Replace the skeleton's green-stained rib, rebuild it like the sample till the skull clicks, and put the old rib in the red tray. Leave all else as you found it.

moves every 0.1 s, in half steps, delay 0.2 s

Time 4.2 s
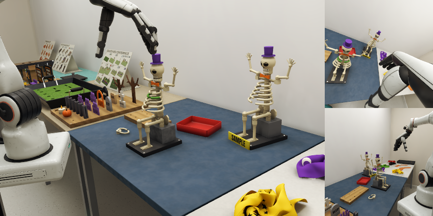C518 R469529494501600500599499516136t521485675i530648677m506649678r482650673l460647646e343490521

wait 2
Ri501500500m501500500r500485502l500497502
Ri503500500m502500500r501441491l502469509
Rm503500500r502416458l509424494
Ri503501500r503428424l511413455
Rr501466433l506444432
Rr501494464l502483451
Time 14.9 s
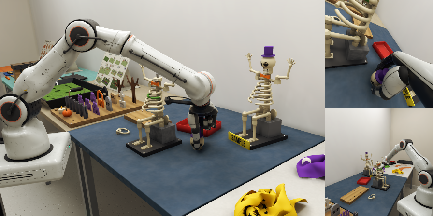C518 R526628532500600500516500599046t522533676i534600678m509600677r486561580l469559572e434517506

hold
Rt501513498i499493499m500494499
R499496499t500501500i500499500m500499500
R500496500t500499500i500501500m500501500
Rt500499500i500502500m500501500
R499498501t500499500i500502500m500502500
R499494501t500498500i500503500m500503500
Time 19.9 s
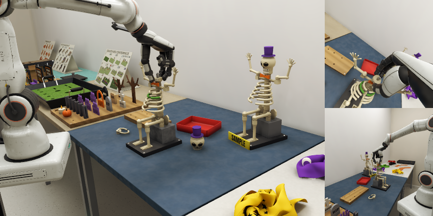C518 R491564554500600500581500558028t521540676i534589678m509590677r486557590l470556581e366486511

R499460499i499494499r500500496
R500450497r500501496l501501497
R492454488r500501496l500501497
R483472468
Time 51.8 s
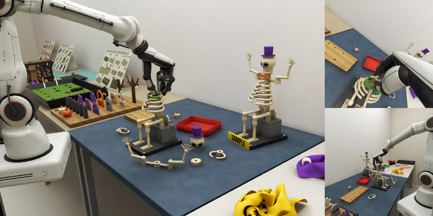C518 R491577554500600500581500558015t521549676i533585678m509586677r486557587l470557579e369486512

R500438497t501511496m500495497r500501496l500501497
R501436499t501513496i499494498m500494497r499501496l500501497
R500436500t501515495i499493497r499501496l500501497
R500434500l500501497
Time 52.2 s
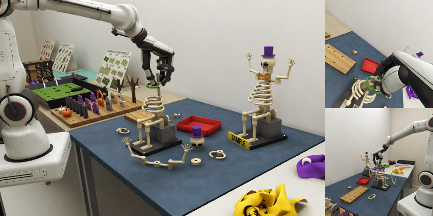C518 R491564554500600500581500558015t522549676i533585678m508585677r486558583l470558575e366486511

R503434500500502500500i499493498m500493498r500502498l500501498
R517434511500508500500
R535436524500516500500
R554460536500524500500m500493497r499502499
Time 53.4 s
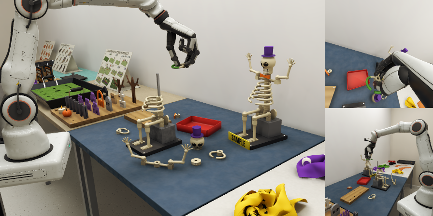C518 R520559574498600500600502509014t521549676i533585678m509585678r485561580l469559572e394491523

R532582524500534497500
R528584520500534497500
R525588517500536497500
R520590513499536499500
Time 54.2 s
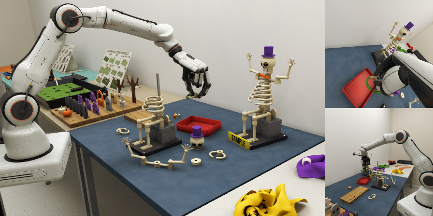C518 R532597583500600501589501455014t521549676i533585678m509585678r485561580l469559572e415506541

R503584503499530499500
R500564500500518500500
R499542499
R498518496
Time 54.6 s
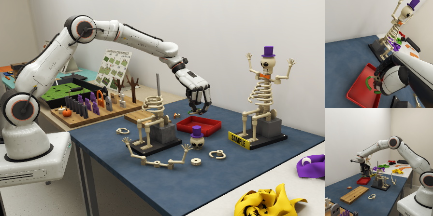C518 R533616584500600500578500437014t521549676i533585678m509585678r485561580l469559572e422516548

Rt500511497i499494498m500494497
Rt500509498i499495498m500495498
hold
R499498499
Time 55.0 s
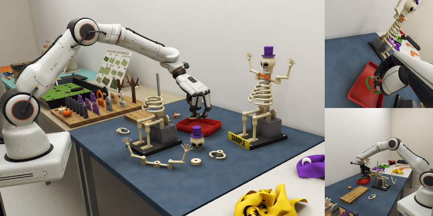C518 R533618583500600500578500437015t521549676i533585678m509585677r485561580l469559572e423516548

hold
hold
R497512500
R496528502
R497540500t500511497
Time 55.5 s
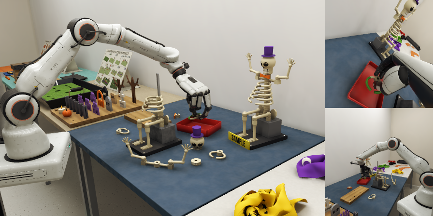C518 R533619584500600500578500437015t521549676i533585677m509585677r485561580l469559572e423517548

R499538499t500510497
R499530499
R499518499
R499506499
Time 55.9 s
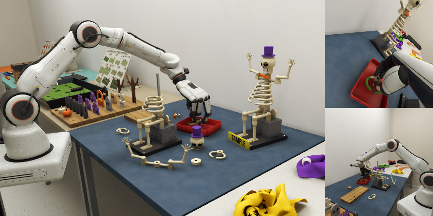C518 R533627584499600500578501437015t521549676i533585677m509585678r485561580l469559572e425520550

hold
hold
hold
hold
hold
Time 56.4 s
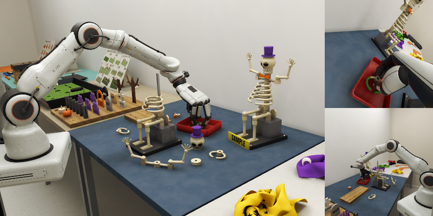C518 R533629584500600500578500437015t521549676i533585677m509585678r485561580l469559572e425520550

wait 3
R499502499
R499508499
R500510497
R498508496
R497498497t502511497
Rt502512497
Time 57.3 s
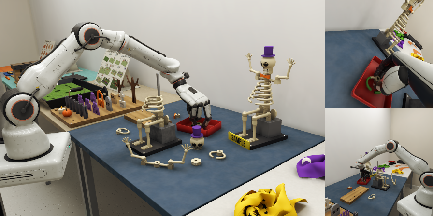C518 R533630584500600500578500437015t521549676i533585677m509585678r485561580l469559572e426521550

hold
hold
hold
hold
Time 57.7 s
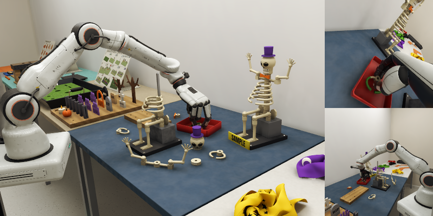C518 R533630584500600500578500437015t521549676i533585677m509585678r485561580l469559572e426521550

R500496497t501507498i499496499m500496498
Rt500502500i500499500m500499500
Rt500499500i500501500m500501500
Rt500499500i500501500m500502500
Rt500498500i500502500m500502500
R500494497t500498500i500503500m500503500
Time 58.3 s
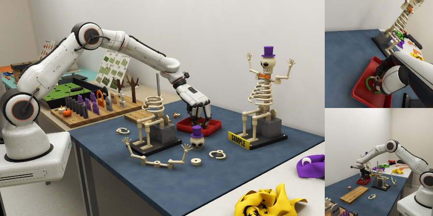C518 R533630584500600500578500437018t521547676i534586678m509587678r485561580l469559572e426521550

R500476497t500494500i500506500m500505500r500499502l500499502
R498454496r500500505l500499505
R496436499m500503500r500498505l500498504
R490430499500502500500t500498500r500497509l501498507
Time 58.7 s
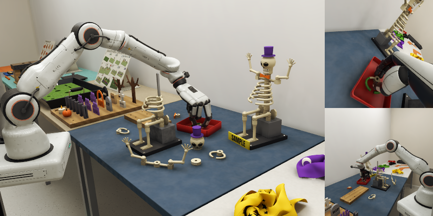C518 R533625584500600500578500437028t521542676i534592678m509592678r486560582l469558574e425519549

R472438498500514500500r500498507l501499505
R452452499500526500500r500501505
R438466502500532500500r500500503l501500502
R431476501499536501500l501500502
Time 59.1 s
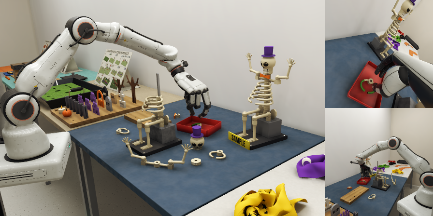C518 R528612584500600501571500429031t521541676i534593678m509593678r486558591l469557581e419513548

R431484501499536501500r500499502
R432488500499536501500r500499502l500499502
R429492500499536501500
R428494498497538503500
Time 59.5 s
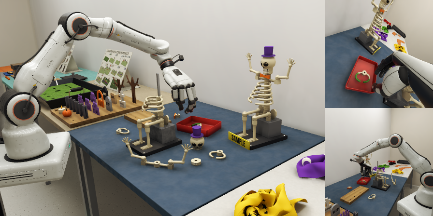C518 R513608585501600501549500413031t521541676i534593678m509593678r486557593l470556583e414510550

R428494501499538504500
R428496501500536503500l501500500
R426498500500536503500
R428500498500538503500
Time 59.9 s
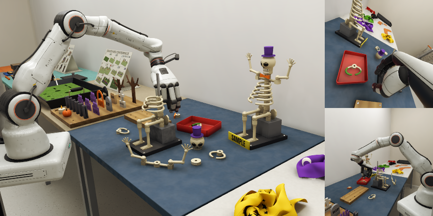C518 R497607585501600501523500403031t521540676i534593678m509593678r486557594l469555584e411508551

R429500500499538501500
R426502500499538501500
R426502500500536503500
R428502498500536503500
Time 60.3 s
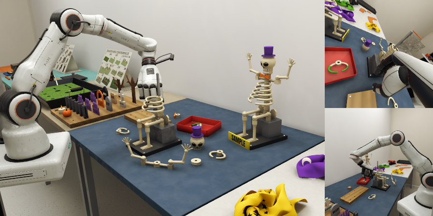C518 R482607586502600500494500400031t521540676i534593678m509593678r486557594l470555584e407507551

R429504500500538503500
R428506501500538503500
R426506500500538503500
R428506498500536503500
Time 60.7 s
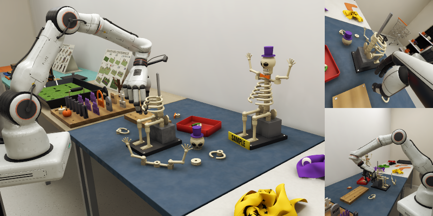C518 R468608586501600500470501405031t521540676i534593678m509593678r486557594l470555584e404504551

R428508498500536503500
R429510500500536503500
R438512500500530503500
R448514498501524501500
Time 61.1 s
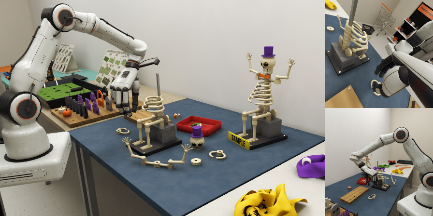C518 R451610587501600500442500418031t521540676i534593678m509593678r486557594l470555584e401502549

R462514497
R474512498
R487506499
R496502499500500503500
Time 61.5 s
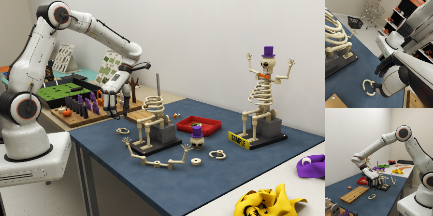C518 R443613587501600500434501425031t521540676i534593678m509593678r486557594l470555584e399500547

hold
hold
hold
hold
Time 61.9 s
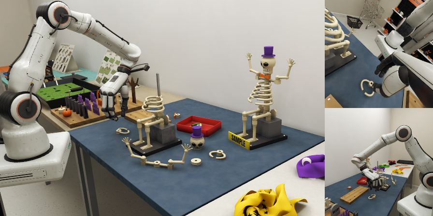C518 R442613587500600500434500425031t521540676i534593678m509593678r486557594l470555584e399500548

hold
R494514500
R489532503
R489546503
R492552503
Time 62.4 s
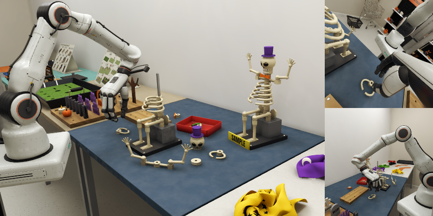C518 R441617588500600500434500425031t521540676i534593678m509593678r486557594l470555584e400501549

R494550500
R497544497
R500532497
R500522497
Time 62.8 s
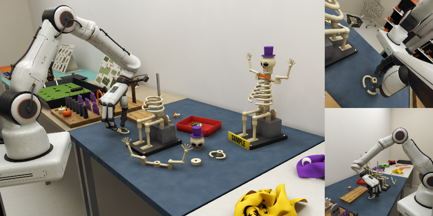C518 R439628588500600499434499425031t521540676i534593678m509593678r486557594l470555584e402505553

R499508499
hold
hold
Rt500505500i500496500m500494500
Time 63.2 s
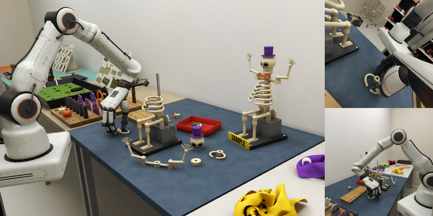C518 R440631588500600500434500425031t521541676i534593678m509593678r486557594l470555584e403506554

Rt500510500i500490500m500489500
Rt500511500i500489500m500488500
Rt500506500i500495500m500495500
Rt500502499i500500499m500499499
Rt501509496i499497498m499497497r500501497l500500498
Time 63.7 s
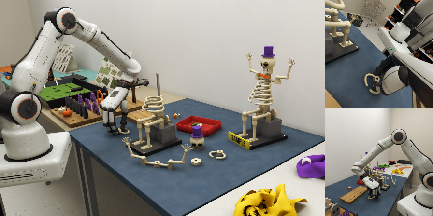C518 R440631588500600500434500425016t521547677i534585678m509583679r486557594l470555584e403506554

Rt501515495i498493498m499493497r500500496l501500496
Rt501517495i498492498m499493497r500500496l501501496
R500488497m500493497r500500496l501501496
R499466499i499491497m500493497r500500496l501501496
